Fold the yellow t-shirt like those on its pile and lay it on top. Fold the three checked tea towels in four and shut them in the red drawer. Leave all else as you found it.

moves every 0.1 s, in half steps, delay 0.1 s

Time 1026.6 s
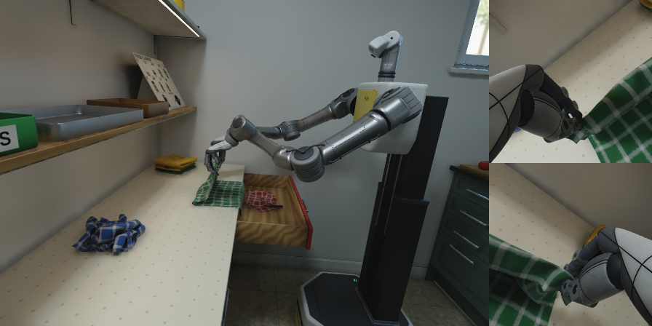C515 R467596605497600500401497512000t518546633i525557636m507556635r489551631e571556648 L471591536497600499600503496000t518455634i525442636m507443636r489449631e557558470

R524516500500498491500t504533482 L528522498501498493500t501491497
R523516498499498492500t504533482 L528522498499498492500t501491497
R524518500499496494500t504533482 L528524498499500492500t501491497e505508498
R524518500501496493500t504533482 L528522498500500491500t501491497e505506496
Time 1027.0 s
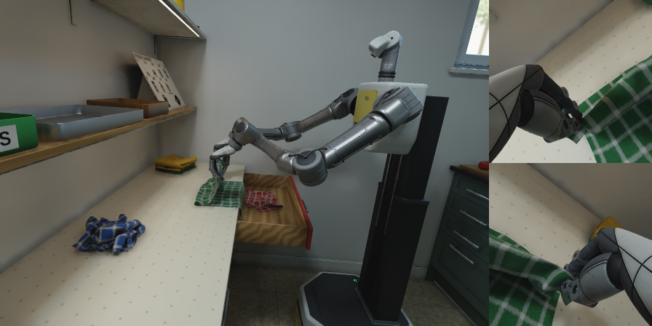C515 R472600605503600499401503510000t518546633i525558636m507556635r489551631e572557649 L477596536502600500600498497000t518455634i525442636m507443636r489449631e559561470

R524518500500498491500t504533482 L528522498500498491500t501491497
R523516498499498492500t504533482 L528522498499498494500t501491497
R526518499499498492500t504533482 L529522500499498494500t501491497
R526518499499496492500t504533482 L529522500500498491500t501491497
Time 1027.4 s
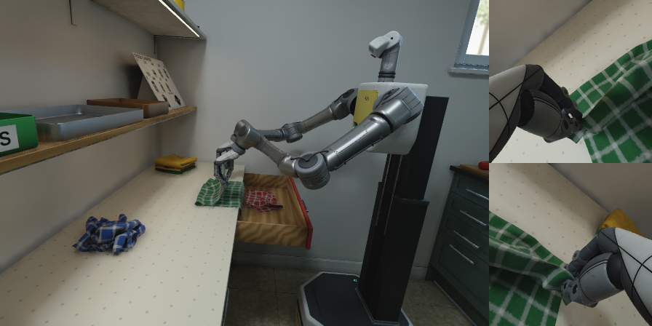C515 R477605605508600500401508508000t518546633i525558636m507556635r489551631e574559651 L482601536508600499600492498000t518455634i525442636m507443636r489449631e561564468

R526518499499496492500t504533482 L528522498500498491500t501491497
R524518500499498494500t504533482 L526524499499500494500t501491497
R522516499499498494500t504533482 L526522499499500494500t501491497
R519514498499498494500t504533482 L523518498499498494500t501491497
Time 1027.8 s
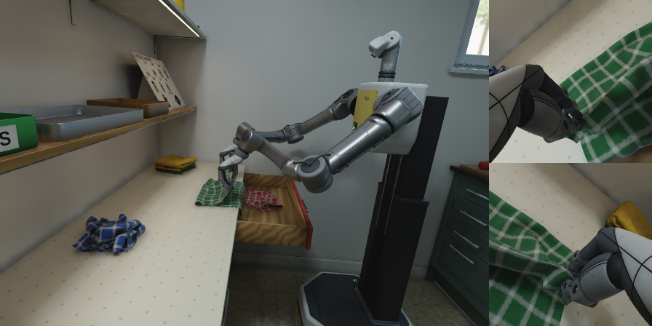C515 R483609605514599499401514506000t518546633i525558636m507556635r489551631e577560652 L488607536514599499599486499000t518455634i525442636m507443636r489449631e564567468

R517510499500498496500t504533482 L517512499500498496500t501491497
R513506500500498496500t504533482 L513510500500500496500t501491497
Rt504533482 Lt501491497
Rt504533482 Lt501491497
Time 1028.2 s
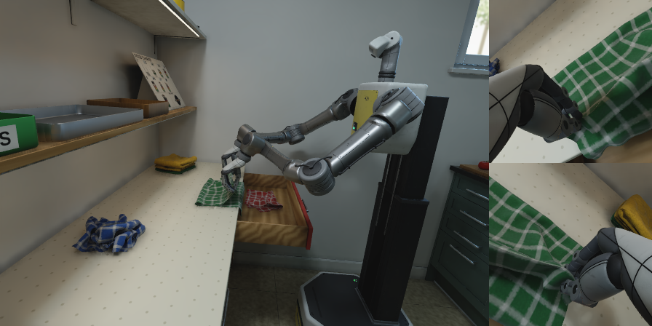C515 R486612605517598499402518504000t518546633i525558636m507556635r489551631e578561653 L492610536517598499598483500000t518455634i525442636m507443636r489449631e565569468

R502498499t504533482 Lt501491497
Rt504533482 Lt501491497
Rt504533482 Lt501491497
Rt504533482 Lt501491497
Rt504533482 L504498498t501491497
R505498498501500497500t504533482 L505498498t501491497
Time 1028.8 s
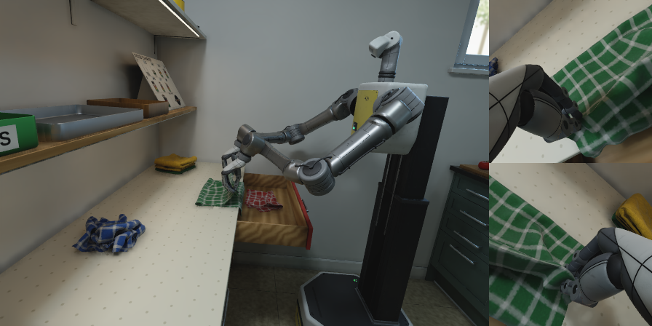C515 R486612605518598499402518504000t518546633i525558636m507556635r489551631e578561653 L492610536518598499598482500000t518455634i525442636m507443636r489449631e565569468

R508498499500500496500t504533482 L508498499502500499500t501491497
R510498498500500491500t504533482 L513500499501500497500t501491497
R513498499500500487500t504533482 L514502498500500496500t501491497
R517500499499500483500t504533482 L514502498499500494500t501491497
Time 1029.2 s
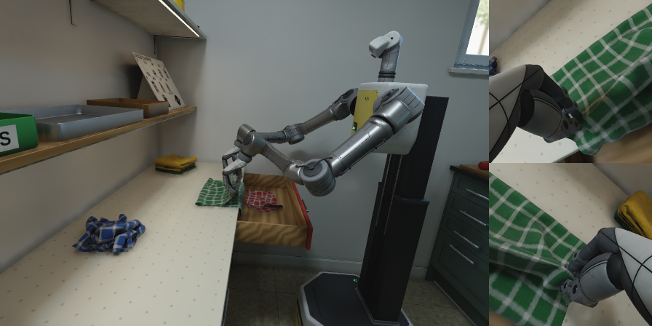C515 R488612605522598499402522504000t518546633i525558636m507556635r489551631e577561652 L494611536519598500598481500000t518455634i525442636m507443636r489449631e566569468

R515502500498500481500t504533482 L515504500501500493500t501491497
R513502499500500480500t504533482 L515506500501500493500t501491497
R512502497501500482500t504533482 L514506498501500493500t501491497
R512504497501500482500t504533482e481484487 L514508498499500494500t501491497
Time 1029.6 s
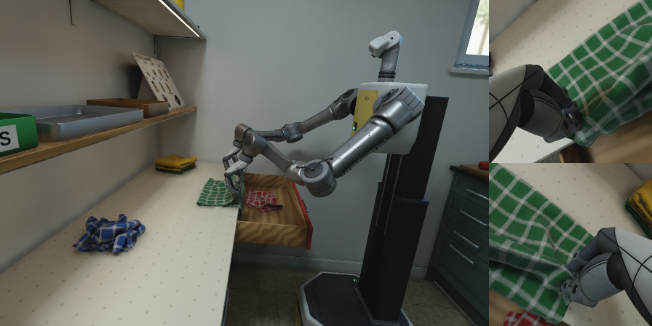C515 R491613605535594498406535504000t518547633i525558636m507556635r489551631e574559651 L497612536524597500597476500000t518455634i525442636m507443636r489449631e567570468

R511506499500500485500t504533482 L513510499500500496500t501491497
R509510500499500489500t504533482 L511514499t501491497
R510516498500500491500t504533482 L511516499499500498500t501491497
R508518499501500493500t504533482 L510518498t501491497
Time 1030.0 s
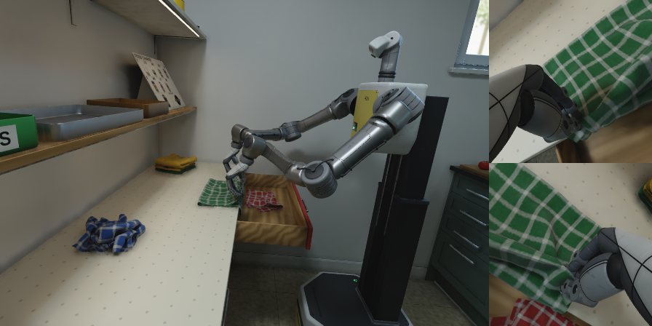C515 R493615605545589498411545504000t518547633i525558636m507556635r489551631e572557649 L499614536527596501596473500000t518455634i525442636m507443636r489449631e568571468

R506518499500500496500t504533482 L507518497t501491497
R504514500498500496500t504533482 L505514498t501491497
R504510498t504533482 L504508500t501491497
Rt504533482 L503504501t501491497
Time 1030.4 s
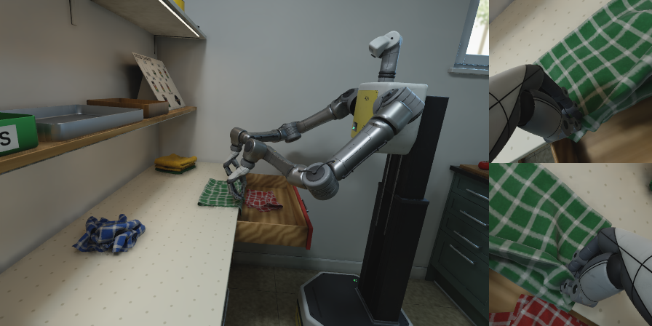C515 R495619605549587498413549504000t518547633i525558636m507556635r489551631e571558647 L501618536528596500596472500000t518455634i525442636m507443636r489449631e569572468

R504500498502500499500t504533482 Lt501491497
Rt504533482 Lt501491497
R502498499t504533482 Lt501491497
Rt504533482 Lt501491497
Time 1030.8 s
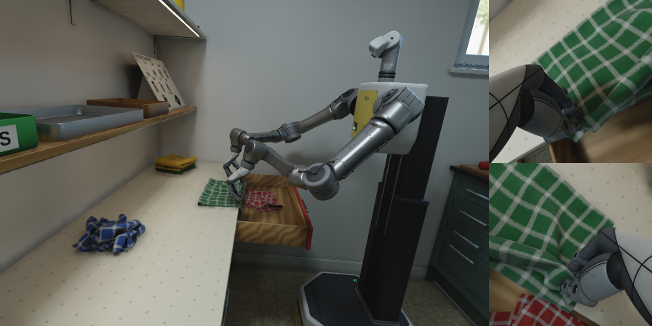C515 R495620605550587498413550504000t518547633i525558636m507556635r489551631e571558646 L501619536527596500596473500000t518455634i525442636m507443636r489449631e569573468

Rt504533482 Lt501491497
Rt504533482 Lt501491497
R502498499t504533482 L501500497t501491497
R500500500t504533482 Lt501491497
R496504500t504533482 L502502499t501491497e495494498
R495506498t504533482 L502504499t501491497
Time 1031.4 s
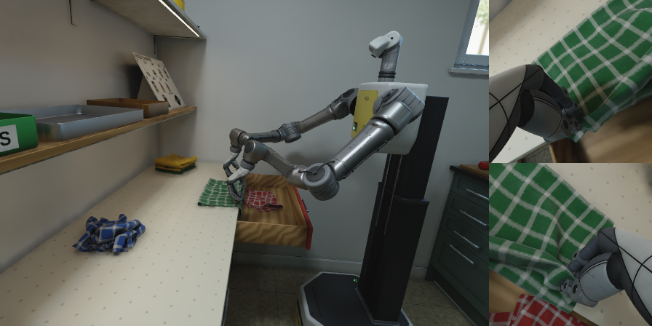C515 R494620605550587498413550504000t518547633i525558636m507556635r489551631e571558646 L501620536527596500596473500000t518455634i525442636m507443636r489449631e569573468

R496506500499500498500t504533482 L499504498t501491497
R496504500t504533482 L499504498t501491497
R496502500t504533482 Lt501491497
R497502499t504533482i494476489 L502502499t501491497
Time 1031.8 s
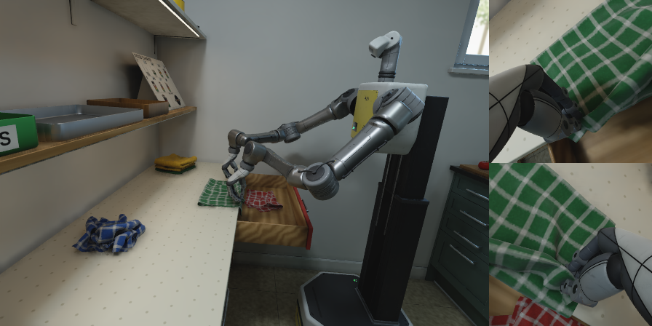C515 R493622605550586498414551504000t518547633i525558636m507556635r489551631e570558644 L500621536528596500596472500000t518455634i525442636m507443636r489449631e569572468

Rt504533482 Lt501491497
Rt504533482 Lt501491497
Rt504533482m499488494 Lt501491497
Rt504533482 Lt501491497
Rt504533482 Lt501491497
Rt502524487i495484492m499494496r500505501 Lt500496498i499503499m500499499r500495500
Rt499501498i499506500m500509500r500516502 Lt498508500i500492500m500490500r499484502
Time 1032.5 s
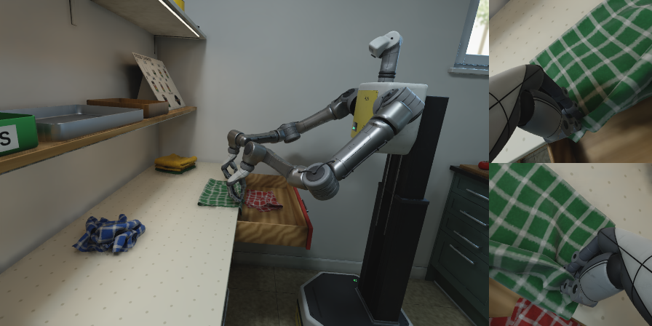C515 R492622605550586498414550504000t518546633i527557636m507556635r489551631e569558644 L500621536527596500596473500000t518455634i525442636m507443636r489449631e569572468

Rt496479502i499520501m500520501r500529502 Lt497518500i500483500m500487499r500480501
Rt496474502i497523501m500517500r500521500 Lt497520501i500482500m500486500r500481499
Rt496476502i498518499m500516500r500509498 Lt498513500i500489500m500489500
Rt498490500i498507499m500507500r500504498 Lr500494499
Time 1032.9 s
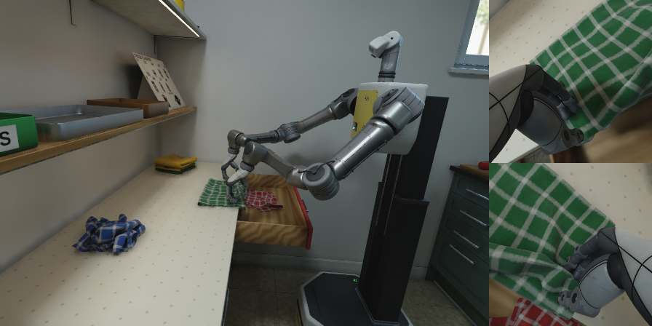C515 R492622605550586498414550504032t515527634i526575637m506574635r489577633e569558644 L500621536527596500596473500029t515472634i525426636m507429635r489427632e569572468

Rt500498500i499504499
Ri500503500
hold
Rm500502500
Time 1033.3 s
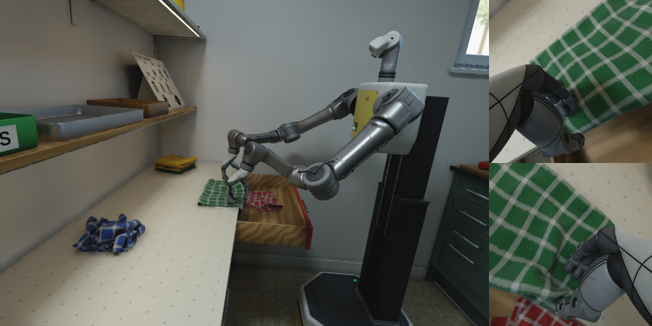C515 R492622605550586498414550504041t514522634i525579635m507579635r489580631e569558644 L500621536527596500596473500034t514475634i525424636m507424635r489423631e569572468

Ri500503500
hold
hold
hold
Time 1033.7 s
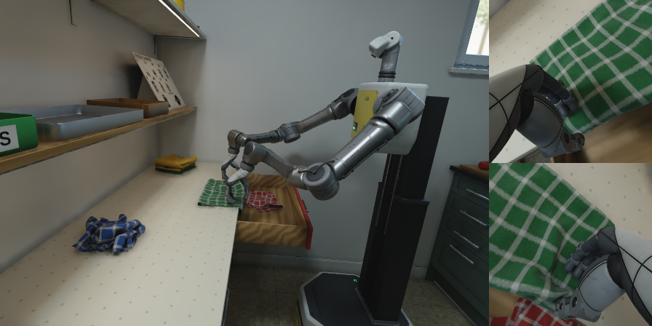C515 R492622605550586498414550504041t514522634i525580635m507579635r489580631e569558644 L500621536527596500596473500034t514475634i525424636m507424635r489423631e569572468

hold
Ri500502501m500502501
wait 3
Ri501502500m500502500
hold
hold
R500492500499498503500 L502488499501500502500
R499482498500498504500i500503501 L502478499502500504500
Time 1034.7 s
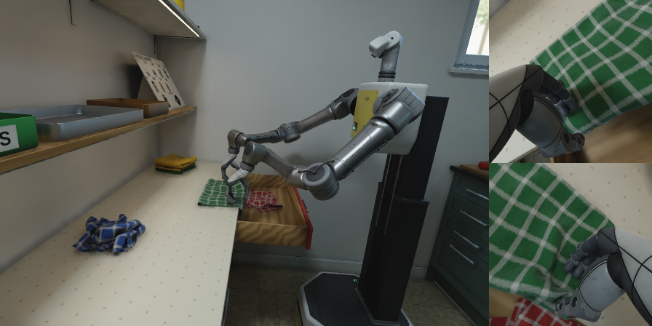C515 R492622605550586498414550504041t514522634i525579635m506580635r489580631e569558644 L500621536527596500596473500034t514475634i525424636m507424635r489423631e569572468

R499470498500500509500i500501500 L504468498500500504500
R500464500501500511500i500498500m500499500 L504462500501500506500
R501462502501500511500 L504462500500500509500
R502464499500500513500 L504466500500502509500
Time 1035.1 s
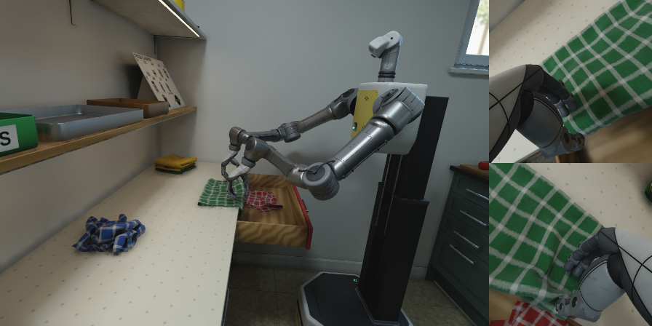C515 R491617605545589498411545503043t514522634i525581636m507581635r489580631e571557647 L500615536524597501597476500035t514475634i525424636m507424635r489423631e569572467

R506466499499496518500m500499500 L506470499501506513500
R512468501498492521500 L512476501501508517500
R518472501499492522500 L519480502502510519500
R521474502499492522500 L522480505502512519500
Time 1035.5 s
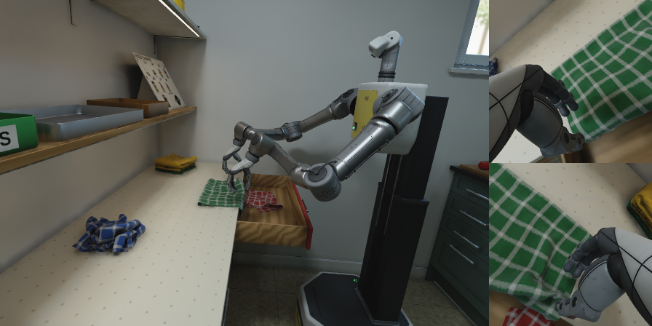C515 R492610605533594499406533500042t514522634i525580636m506580635r489580631e575557653 L501609536514599500599486496035t514475634i525424636m507424635r489423631e570572463

R525474502499490522500 L527482505502510519500
R529476502497490523500 L532486507502510519500
R535480504497492523500 L537488509502510519500
R539482504498492521500 L540488510502510519500e523510478
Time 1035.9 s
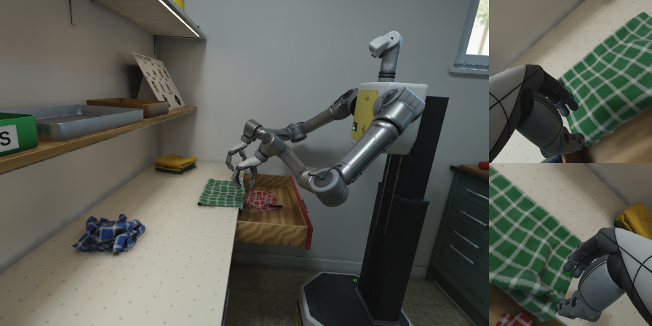C515 R496605606516599500401516493042t514522634i525580636m506580635r489580631e584560661 L506605538499600501599501488035t514475634i525424636m507424635r489423631e575575459

R540486501499492518500 L538492511504510518500
R536490501499494518500 L535496510502510514500
R528494503500494513500e531504521 L527498507502506510500
R521496502500496509500 L520500504501504506500
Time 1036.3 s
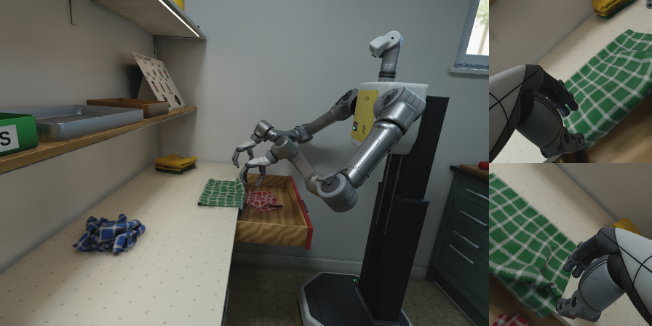C515 R503602607501600500401500488042t514522634i525580636m506580635r489580631e595563668 L513603541486599503597514481035t514475634i525424636m507424635r489423631e580577455

R511498499 L510500502
hold
hold
hold
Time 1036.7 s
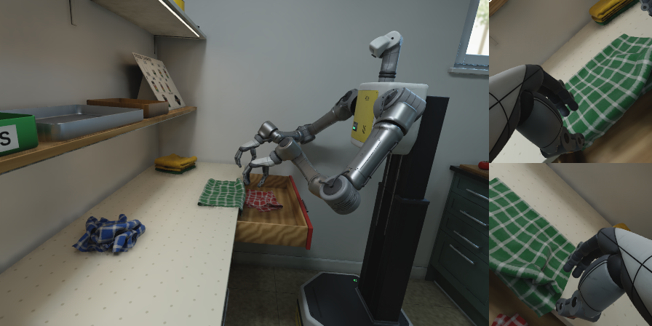C515 R505601607496600499401496486042t514522634i525580636m506580635r489580631e598563670 L515604542483599504596517479035t514475634i525424636m507424635r489423631e582579455

R497504497
R490510493 L504498498501500502500
R485516491
R482522489
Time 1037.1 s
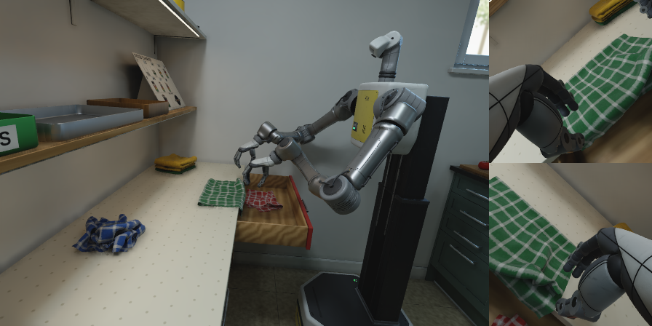C515 R504603607497600499401497486042t514522634i525580636m506580635r489580631e597563669 L515603542483598504596517479035t514475634i525424636m507424635r489423631e582579454

R480526489
R482528490
R488530492
R491532495
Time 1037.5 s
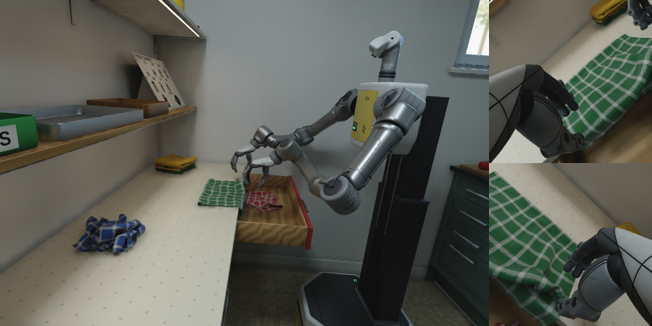C515 R500609605497600499401497486042t514522634i525580636m506580635r489580631e595566665 L515604541483598504596518479035t514475634i525424636m507424635r489423631e582579454

R494534496
R497534499
R499532498
R500528500
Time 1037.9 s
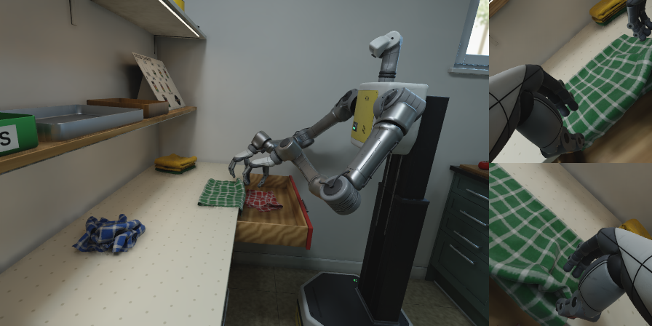C515 R498616604497600499401497486042t514522634i525580636m506580635r489580631e595569662 L515604541483598504596518479035t514475634i525424636m507424635r489423631e582579454

R500522500
R502514499
R502506499
hold
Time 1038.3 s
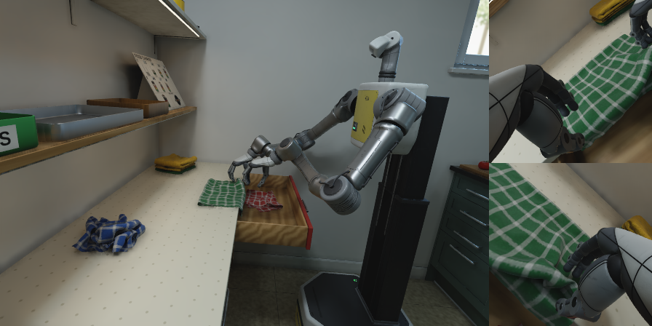C515 R497622604497600499401497486042t514522634i525580636m506580635r489580631e596571660 L515604541483598504596518479035t514475634i525424636m507424635r489423631e582579454

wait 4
R501498497
hold
hold
hold
Rt501504500i500496500m500496500r500497500
Rt501505500i500494500m500495500r500495500
Rt501505500i500494500m500495500r500495500
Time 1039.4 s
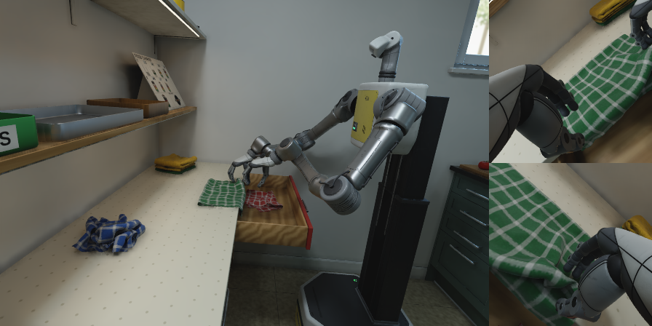C515 R497622604497600499401497486040t514523634i525579636m506579635r489580631e596571660 L515604541483598504596518479035t514475634i525424636m507424635r489423631e582579454

Rt501504500i500494500m500495500r500495500
Rt501504500i500494500m500495500r500495500
Rt501504500i500494500m500495500r500495500
Rt501504500i500494500m500495500r500495500
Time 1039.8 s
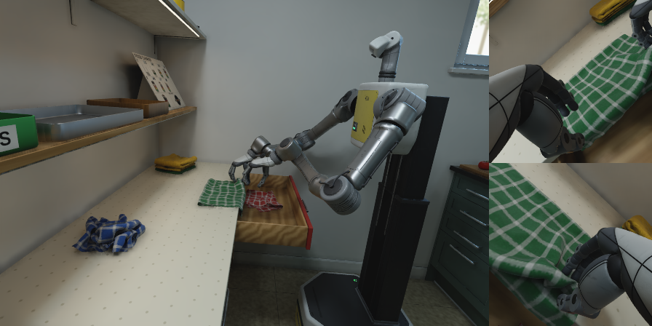C515 R497622604497600499401497486027t515528634i525571636m506572635r489573631e596571660 L515604541483598504596518479035t514475634i525424636m507424635r489423631e582579454

Rt501504500i500494500m500495500r500495500
Rt501504500i500494500m500495500r500495500
Rt501504500i500494500m500495500r500495500
Rt501504500i500494500m500495500r500495500
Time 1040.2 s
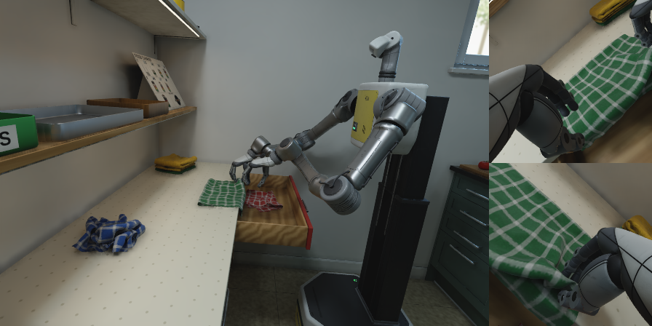C515 R497622604497600499401497486015t516533634i525563636m506566635r489567631e596571660 L515604541483598504596518479035t514475634i525424636m507424635r489423631e582579454

Rt501504500i499493500m500495500r500495500
Rt501504500i499493499m500495500r500495500
Rt501504500i500493498m500494500r500495500
Rt501504500m500494500r500495500
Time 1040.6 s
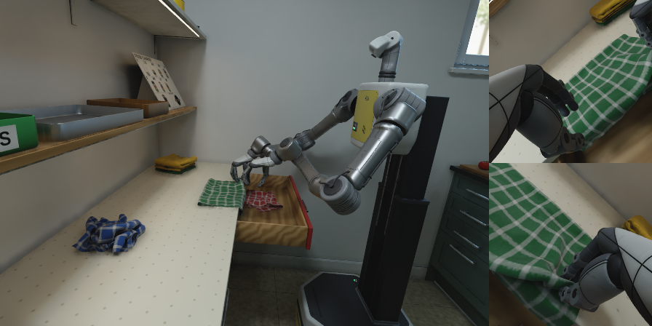C515 R497622604497600499401497486003t516538634i525555636m506559636r489560631e596571660 L515604541483598504596518479035t514475634i525424636m507424635r489423631e582579454

Rt501505500i500497499m500494499r500495500
Rt501507500m500494499r500495500
Rt501506498i498498499m500497498r500496500
Rt501512496i498494498m499494497
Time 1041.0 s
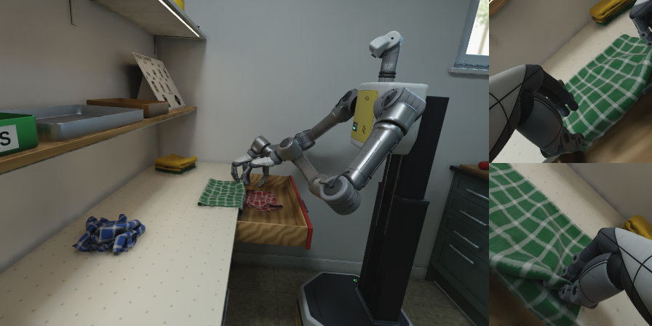C515 R497622604497600499401497486000t516538636i526554636m507556637r489554632e596571660 L515604541483598504596518479035t514475634i525424636m507424635r489423631e582579454

Rt502516494i497491496m499492496
Rt502516495
Rt502516495
Rt502516495i498491497
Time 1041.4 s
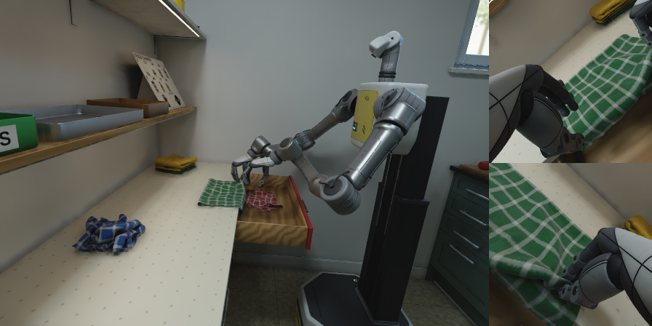C515 R497622604497600499401497486000t517539635i525554635m506555637r489552631e596571660 L515604541483598504596518479035t514475634i525424636m507424635r489423631e582579454

Rt502516495
Rt502516495
Rt502516495
Rt502517495
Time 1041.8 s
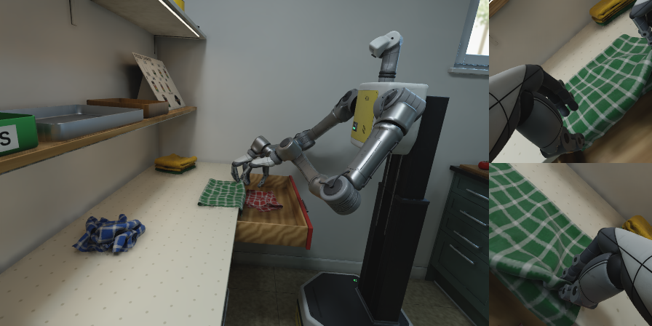C515 R497622604497600499401497486000t516539635i526553635m506555637r489552631e596571660 L515604541483598504596518479035t514475634i525424636m507424635r489423631e582579454

Rt502517495
Rt502517495
Rt502517495
Rt502517495
Rt502517495
Rt502517495
Rt502517495
Rt502517495
Rt502517495
Rt502517495
Rt502517495
Rt502517495
R502496499t502517495
R502492499501502497500t502517495
R502490499500504496500t502517495
R504488500500504491500t502517495
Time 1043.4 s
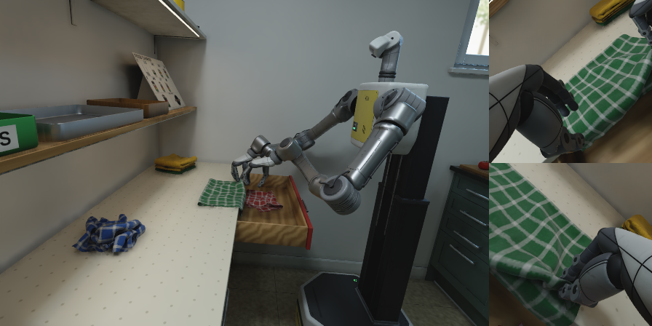C515 R497621604498600500401498487000t516539636i526553635m507555637r489552631e596571660 L515604541483598504596518479035t514475634i525424636m507424635r489423631e582579454

R504486500501504488500t502517495
R504484500502506490500t502517495
R506488499502506490500t502517495
R507492501501506488500t502517495
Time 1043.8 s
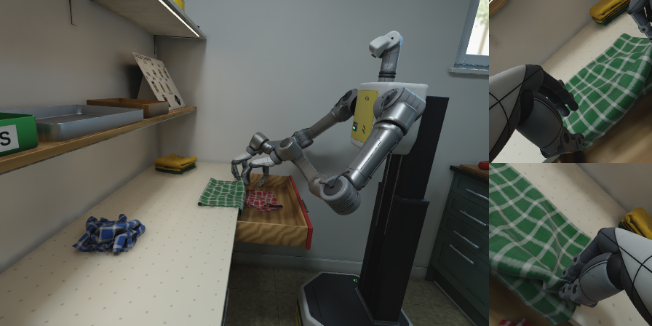C515 R498619604505600500401505491000t516539636i526553635m507556637r489552631e593569660 L515604541483598504596518479035t514475634i525424636m507424635r489423631e582579454

R507494501501506488500t502517495e481486498
R509496500500506491500t502517494
R510498502500506491500t502517494
R512500501500506491500t502517495
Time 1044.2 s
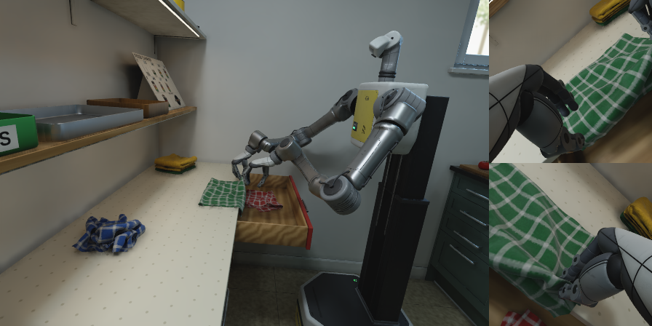C515 R500618605513599500401513496000t516539636i526553635m507555637r489552631e590567660 L515604541483598504596518479035t514475634i525424636m507424635r489423631e582579454

R512498501500506491500t502517495
R512500501500506491500t502517495
R512502501500506491500t502517495
R512502501500506491500t502517495
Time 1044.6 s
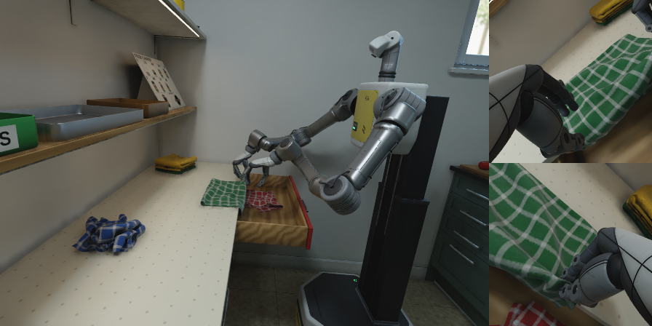C515 R502619605519598500402519500000t516539636i526553635m506555637r489552631e589567659 L515604541483598504596518479035t514475634i525424636m507424635r489423631e582579454

R511502499501504493500t502517495
R509502500500504496500t502517495
Rt502517495
Rt502517495
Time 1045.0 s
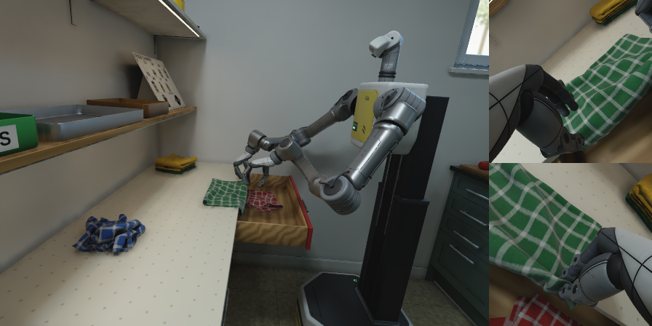C515 R504620606524597499403524504000t516539636i526553635m507555637r489552631e589567659 L515604541483598504596518479035t514475634i525424636m507424635r489423631e582579454

Rt502517495
Rt502517495
Rt502517495
Rt502517495
Rt502517494
R502500499t502517494
Rt502517495
R502502499t502517495
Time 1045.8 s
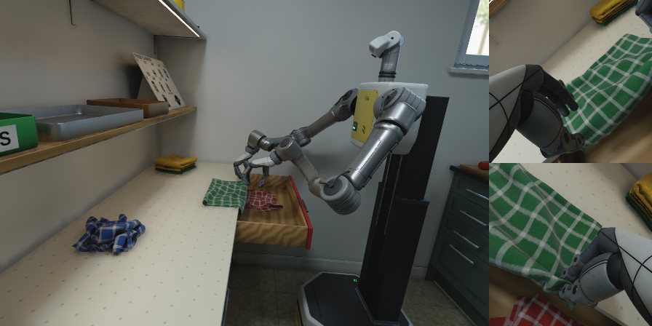C515 R504620606524597499403524504000t516539636i526553635m506555637r489552631e589567659 L515604541483598504596518479035t514475634i525424636m507424635r489423631e582579454

R501506497t502517495
R501508497t502517495
R501506497t502517495
R499506498t502517495
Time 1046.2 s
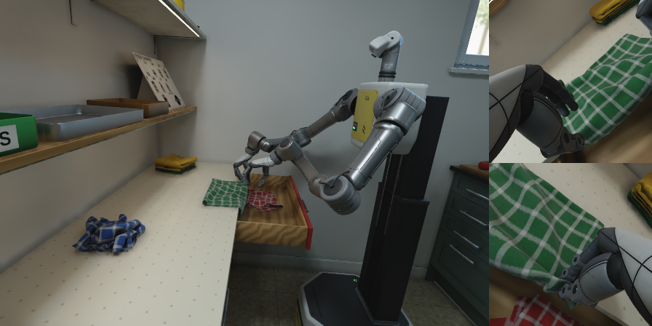C515 R504621605524597499403524504000t516539636i526553635m506555637r489552631e589568658 L515604541483598504596518479035t514475634i525424636m507424635r489423631e582579454

R499506498t502517495
R501504497t502517495
R501502497t502517495
Rt502517495
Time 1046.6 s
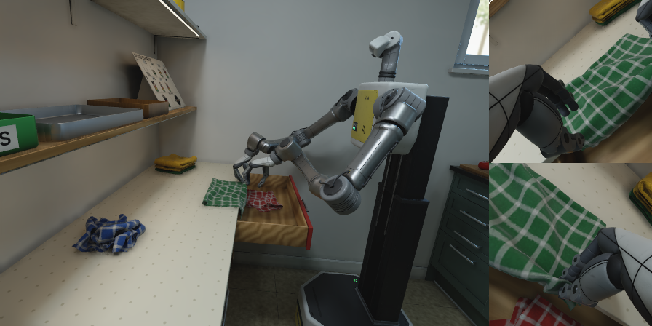C515 R504623605524597499403524504000t516539636i526553635m506555637r489552631e589568657 L515604541483598504596518479035t514475634i525424636m507424635r489423631e582579454

R502500499t502517495
Rt502517495
R502498499t502517495
Rt502517494
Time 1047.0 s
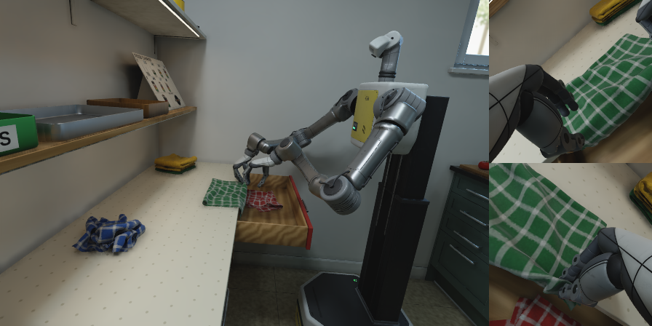C515 R504623605524597499403524504000t516539636i526553635m507555637r489552631e589568657 L515604541483598504596518479035t514475634i525424636m507424635r489423631e582579454

R502498499502500499500t502517495
R502498499t501510496i499498499m500498498r500505501
Rt499498498i500511501m500511499r500515501
Rt498490498i501518501m500515499r500519500
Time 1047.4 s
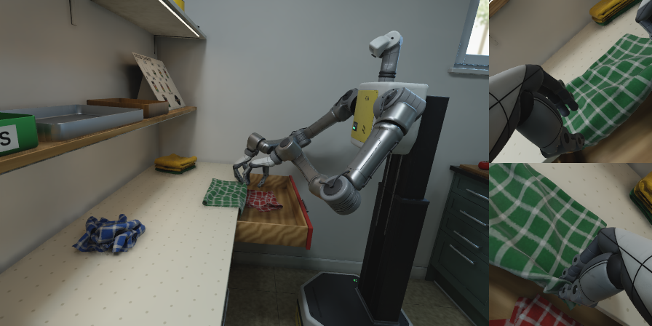C515 R504623605524597499403524504000t516539635i525553635m507556637r489555632e589568657 L515604541483598504596518479035t514475634i525424636m507424635r489423631e582579454

Rt498487499i500520499m500514499r500513499
Rt498490500i499513499m500510499r500509499
hold
Rm500502500
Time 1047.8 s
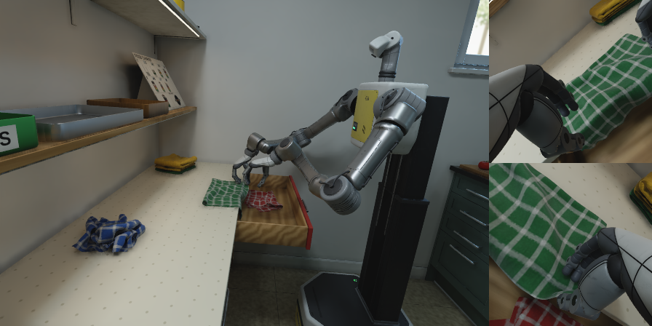C515 R504623605524597499403524504029t515528634i525574635m507573635r489572631e589568657 L515604541483598504596518479035t514475634i525424636m507424635r489423631e582579454

hold
Rt500501500r500501500
hold
hold
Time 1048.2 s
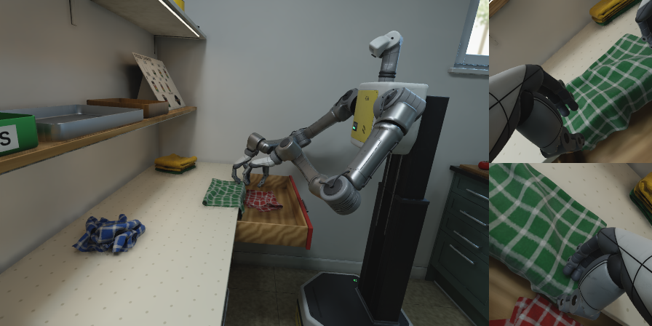C515 R504623605524597499403524504030t515527634i525574635m507573635r489574631e589568657 L515604541483598504596518479035t514475634i525424636m507424635r489423631e582579454

hold
hold
hold
hold
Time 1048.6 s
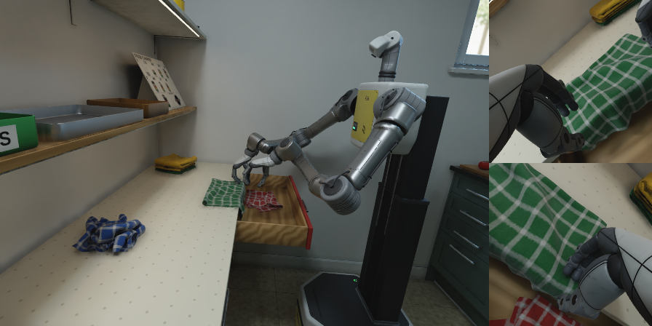C515 R504623605524597499403524504030t515528634i525574635m507573635r489574631e589568657 L515604541483598504596518479035t514475634i525424636m507424635r489423631e582579454

hold
hold
hold
R502490499499500503500
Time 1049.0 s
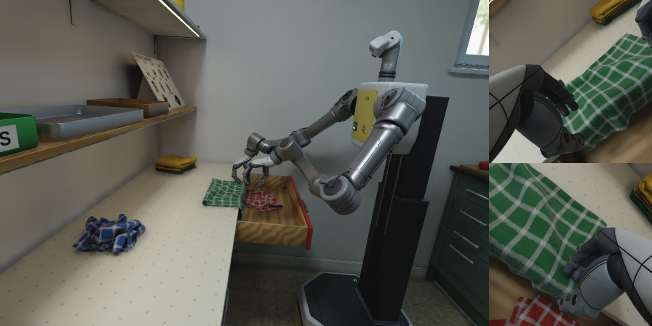C515 R504623605524597499403524504030t515528634i525574635m507573635r489574631e589568657 L515604541483598504596518479035t514475634i525424636m507424635r489423631e582579454

R502480499500498504500
R500472500501498506500
R499466498501498506500
R502462499499496507500
